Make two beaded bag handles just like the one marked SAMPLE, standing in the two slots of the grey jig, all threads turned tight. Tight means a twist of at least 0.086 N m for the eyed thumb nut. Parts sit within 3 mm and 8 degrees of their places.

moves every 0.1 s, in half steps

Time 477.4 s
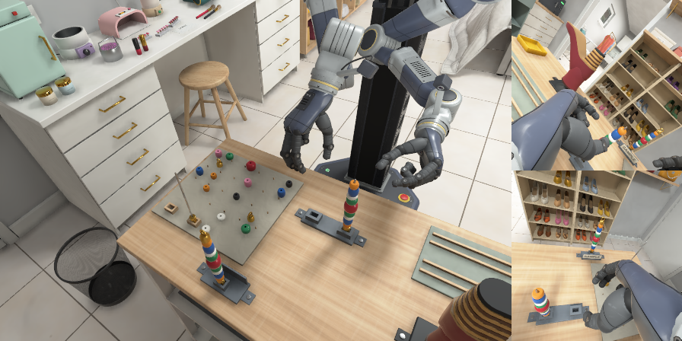C545 R514620372515595472410502456047t515518624i524579626m506582625r490540566l479539559e542621457 L552622359407518468468500595021t515479625i515428625m506456574r490460566l478461560e575611476

R433526553512516504500t500502500i500490500m500488500 L501498502
R435526552510514503500t500501500i500494500m500495500 L501500502
R436528554510514503500t500502500i500497500m500496500
R434528555510514504500t501504499i500498499m500499499r500500499
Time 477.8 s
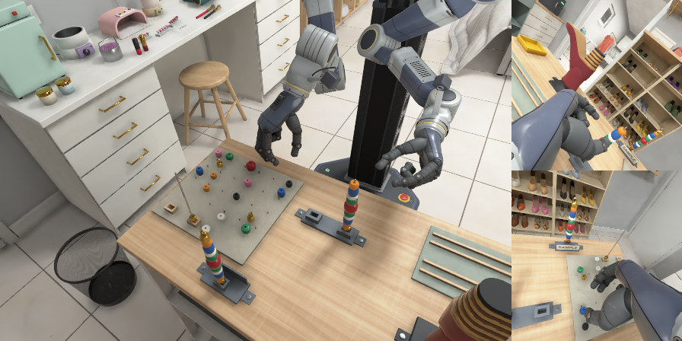C545 R499626384510597479406503467033t515522624i524570626m506572625r490540566l479539559e538625462 L552622359407518468468500595021t515479625i515428625m506456574r490460566l478461560e575611476

R433526553512514504500t500502500i500499500m500498500r499500500
R435526552512516504500t500502500i500498500
R435528552510516504500t500505499i500497499m500497499r500500497l501501498
R435526552510514503500t500499500i500501500m500499500r501500500l500501500
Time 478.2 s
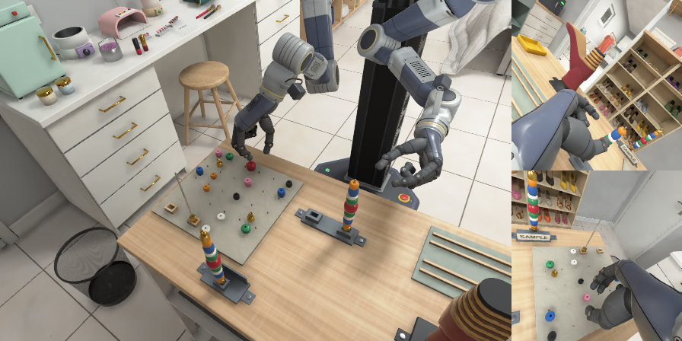C545 R483633395505599486402502478027t515526624i523567625m506569625r490540565l479539559e534627466 L552622359407518468468500595021t515479625i515428625m506456574r490460566l478461560e575611476

R436526554510514503500t500498500l500500501
R433526553510514504500t500497501m500501501
R433528553510514504500
R437528552510514504500
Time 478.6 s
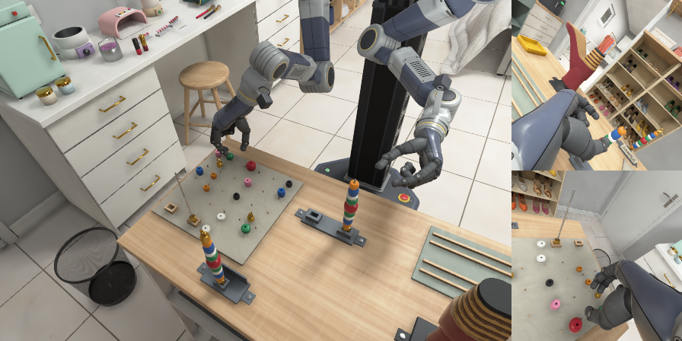C545 R468639407502600494401501489030t515524624i524569625m506569625r491540566l478539560e530629469 L552622359407518468468500595021t515479625i515428625m506456574r490460566l478461560e575611476

R442532547510514503500e493502505
R450538542510512503500
R471538525
R491534510501502502500
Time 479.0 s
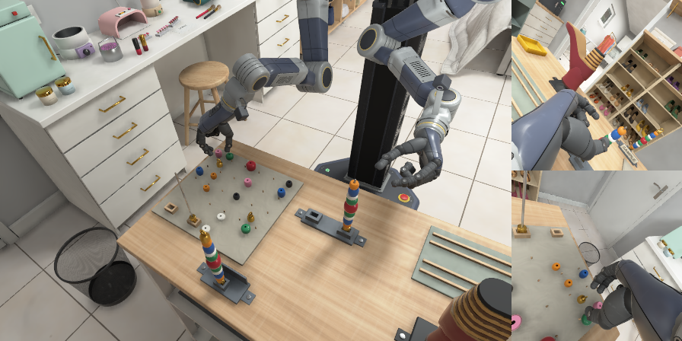C545 R457647415500600500400500497030t515524625i524569625m506569625r491540566l478539560e529629471 L552622359407518468468500595021t515479625i515428625m506456574r490460566l478461560e575611476

R501518502
R503504501
hold
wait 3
R502498499
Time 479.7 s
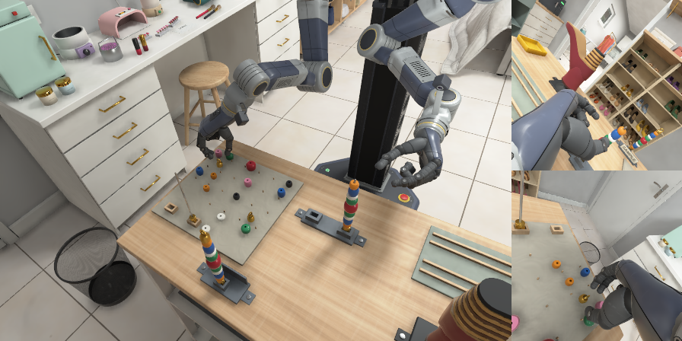C545 R457650416500600500400500497030t515524625i524569625m506569625r491540566l478539560e529630472 L552622359407518468468500595021t515479625i515428625m506456574r490460566l478461560e575611476

R504498498
hold
hold
hold
R499516498
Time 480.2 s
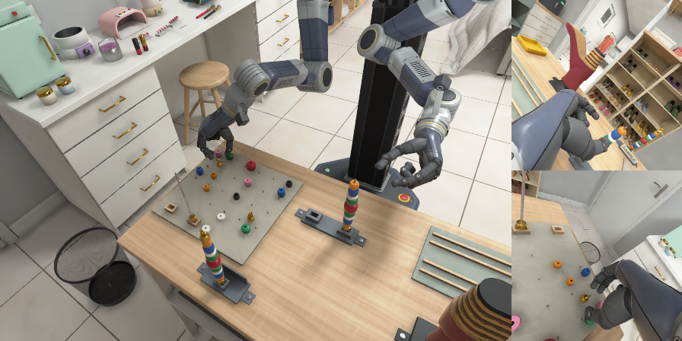C545 R457650415500600500400500497030t515524625i524569625m506569625r491540566l478539560e529630472 L552622359407518468468500595021t515479625i515428625m506456574r490460566l478461560e575611476

R498534494
R498536496
R500530500
R501518502
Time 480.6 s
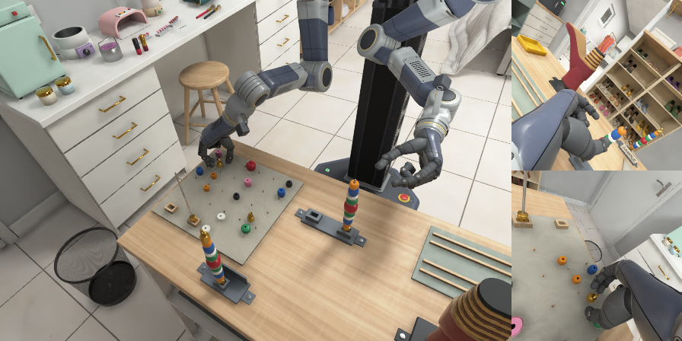C545 R456657414500600500400500497030t515524625i524569625m506569625r491540566l478539560e529631474 L552622359407518468468500595021t515479625i515428625m506456574r490460566l478461560e575611476

hold
hold
Rt500505500i500496500m500496500
Rt500506500i500495500m500495500
Rt500506500i500495500m500495500
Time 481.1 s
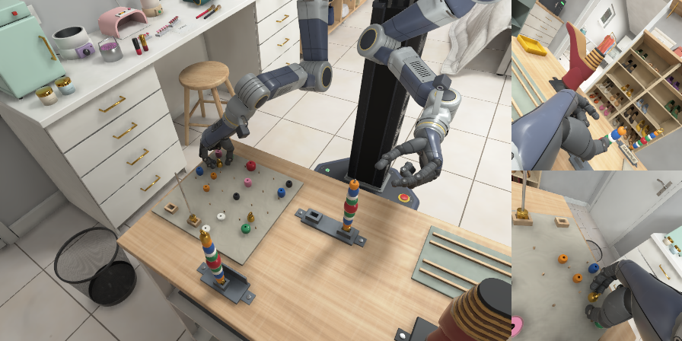C545 R456658414500600500400500497023t515528625i524566625m506566625r491540566l478539560e529631475 L552622359407518468468500595021t515479625i515428625m506456574r490460566l478461560e575611476

Rt500505500i500495500m500495500
Rt500504500i500495500m500495500
Rt500505500i500495500m500495500
Rt500505500i500495500m500494500
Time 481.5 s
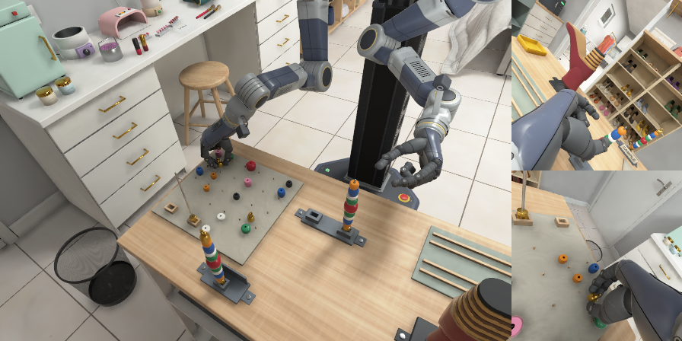C545 R456658414500600500400500497013t515533625i524561626m506561626r491540566l478539560e529631475 L552622359407518468468500595021t515479625i515428625m506456574r490460566l478461560e575611476

Rt500502499i500499499m500499499
Rt500506498i499497499m500498498r499500499l500500499
Rt501510496i499496498m500496497r499500497l501500497
Rt501509497
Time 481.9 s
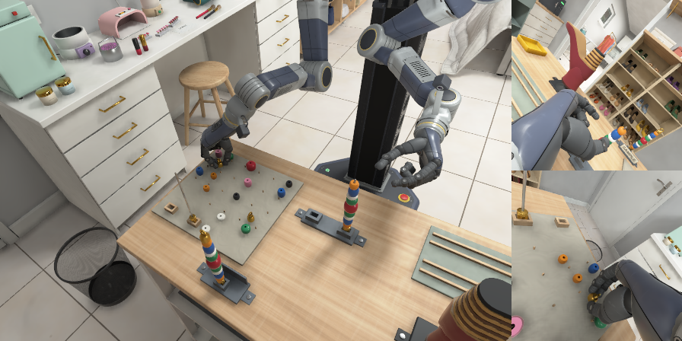C545 R456658414500600500400500497011t515534624i524560625m506560625r490540565l479539559e529631475 L552622359407518468468500595021t515479625i515428625m506456574r490460566l478461560e575611476

Rr500500497l501501497
Rr500500497l501501497
hold
Rr500500497l500500498
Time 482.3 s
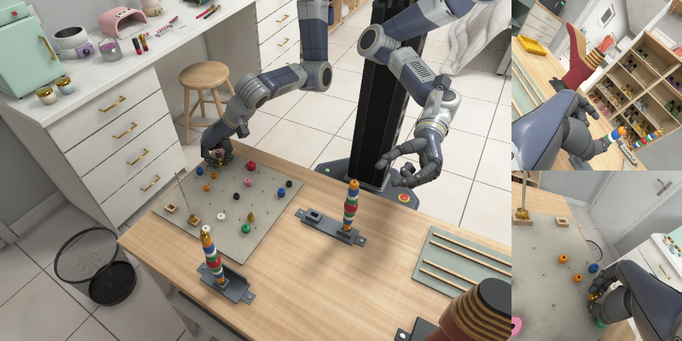C545 R456658414500600500400500497010t515534624i524559625m506560625r490540561l479540555e529631475 L552622359407518468468500595021t515479625i515428625m506456574r490460566l478461560e575611476

R503494501 L500500500
R503476501r500501497l500500498 L490502496
R504452498 L477504492
R513432488500492500500 L471504492
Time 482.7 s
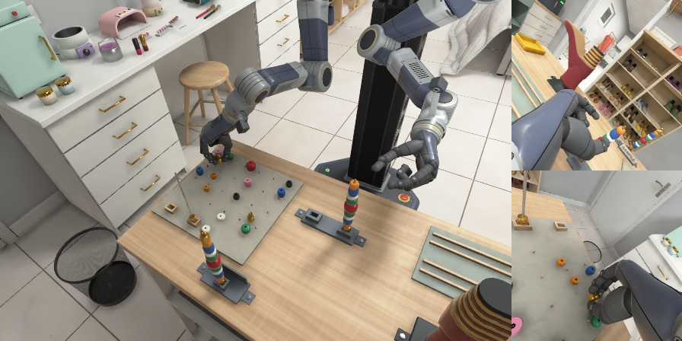C545 R457653414500600500400500497010t515534624i524559625m506560625r490541558l479540553e529630473 L549622358407518468468500595021t515479625i515428625m506456574r490460566l478461560e575611476

R525424477500482500500r500501498l500501499 L468504491
R538440465500472500500 L468504489
R545462458500466500500 L468506491
R548474454500464500500r500501499l500501499 L468506491e489496489
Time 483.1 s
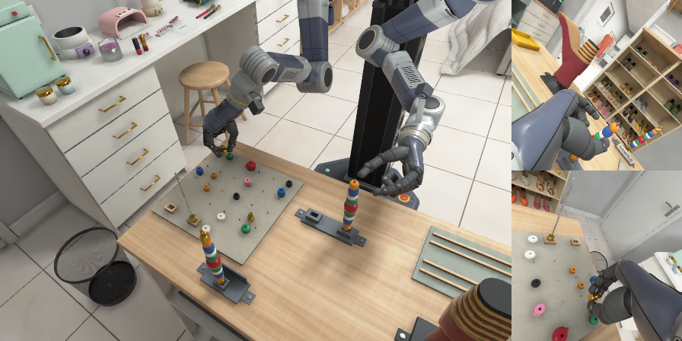C545 R464640407500600500403500477010t515534624i524559625m506560625r490542556l478541552e529628469 L542624356407518468468500595021t515479625i515428625m506456574r490460566l478461560e574611474

R548474454500464500500 L470504491e487496488
R548474454500464500500 L471504492
R548474454500464500500 L475504493e503508490
R548472454500464500500 L488502496
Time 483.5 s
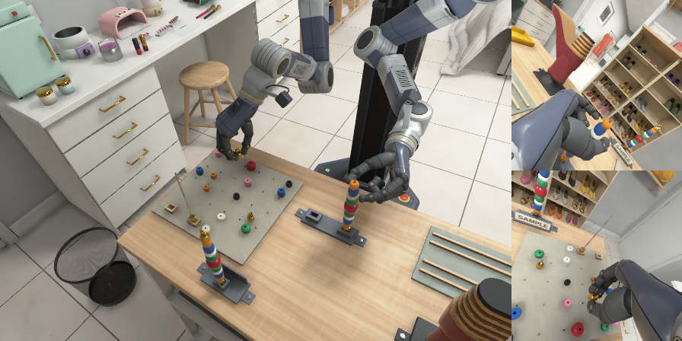C545 R475634397500600500413500451010t515534624i524559625m506560625r490542556l478542551e530627466 L535625353407518468468500595021t515479625i515428625m506456574r490460566l478461560e572612472

R548474454500464500500 L498500501
R548474454500464500500
R547474455499464498500
R547474455499464498500
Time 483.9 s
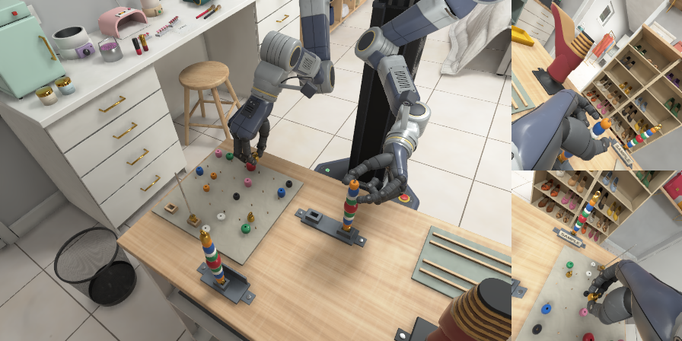C545 R485629386500600500430500429010t515535624i524559625m506560625r490542556l478542551e530624461 L534625353407518468468500595021t515479625i515428625m506456574r490460566l478461560e573612472

R548474454500464500500
R548472454498464501500e506480472
R547472455498464501500e507478469
R547474455500464500500
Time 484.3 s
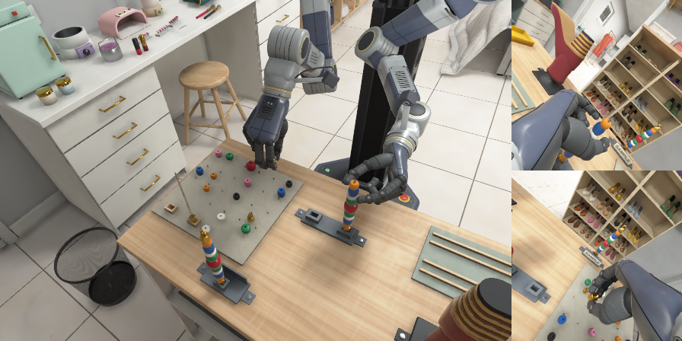C545 R496623376499600500452500412010t515535624i524559625m506560625r490542556l478542551e531620455 L534625353407518468468500595021t515479625i515428625m506456574r490460566l478461560e573612472

R548474454499464498500
R548474454499464498500
R547474457500464500500
R547474457498466501500
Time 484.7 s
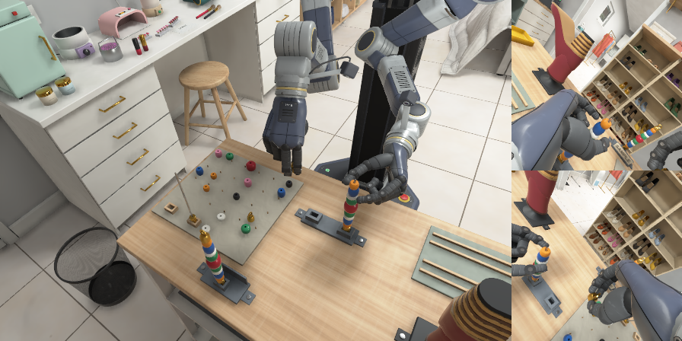C545 R507618366500600501479501402010t515535624i524559625m506560625r490542556l478542551e531614447 L534625353407518468468500595021t515479625i515428625m506456574r490460566l478461560e573612472

R547472455497464499500
R547472455499464498500
R547474457500466500500
R552480464498470501500
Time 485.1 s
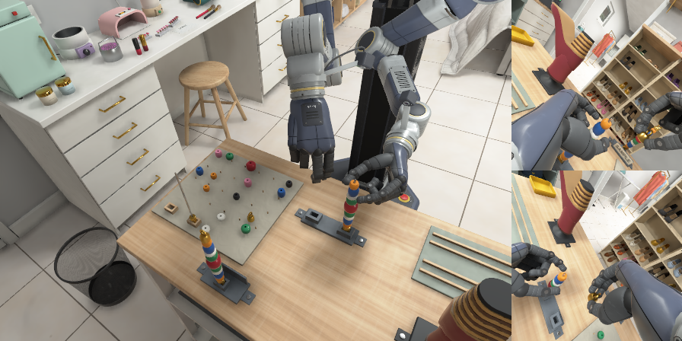C545 R517612355500600501506501400010t515535624i524559625m506560625r490542556l478542551e530606440 L534625353407518468468500595021t515479625i515428625m506456574r490460566l478461560e573612472

R556486473497476499500
R552494490499486498500
R542502502500494500500
R524504505
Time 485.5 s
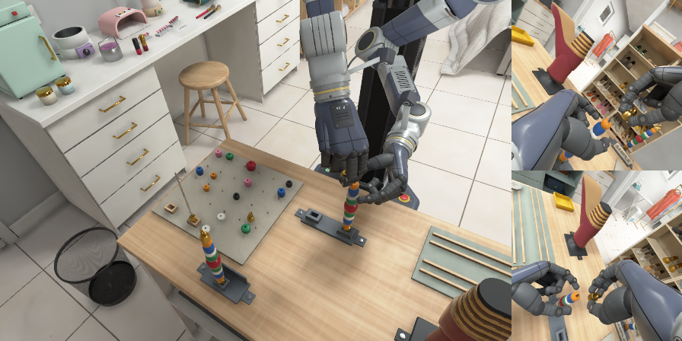C545 R528611352500600500518501402010t515535624i524559625m506560625r490542556l478542551e533603438 L535625353407518468468500595021t515479625i515428625m506456574r490460566l478461560e573612472

hold
hold
hold
Rt502508498i499495499m500496499r499501500
R502498504
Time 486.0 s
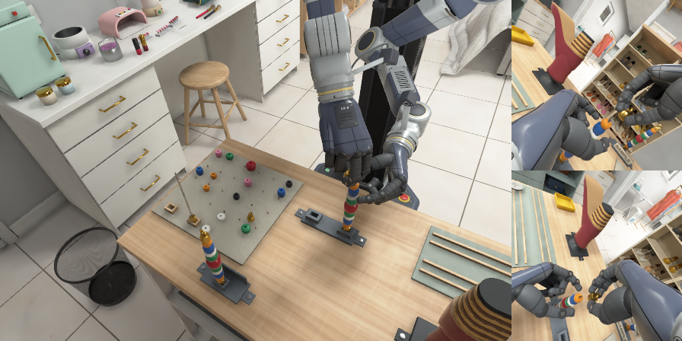C545 R529611352500600500518500402010t515535624i524560625m506560625r490543556l478542551e533604439 L534625353407518468468500595021t515479625i515428625m506456574r490460566l478461560e573612472

hold
R500500504
hold
hold
